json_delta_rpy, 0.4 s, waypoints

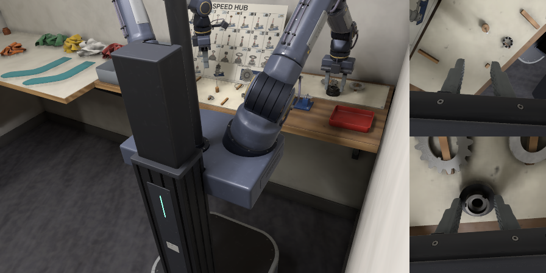R 547 -285 875, 0 0 -100, 0 -100 0, 46. L 384 197 978, 0 0 -100, -84 -54 0, 37. Base. Camera -661 -476 1501, 67 46 -58, 51 -86 -9

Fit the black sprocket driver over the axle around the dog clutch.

{"right": {"position": {"x": -0.2, "y": 0.3, "z": -0.6}, "rotation": {"roll": -0.5, "pitch": -0.1, "yaw": 0.0}, "grip": 0.06}, "left": {"position": {"x": -0.1, "y": 0.0, "z": 0.0}, "rotation": {"roll": -0.1, "pitch": 0.0, "yaw": 0.3}}, "base": {"forward": 0.2, "left": 0.0, "turn_left": 0.0}}
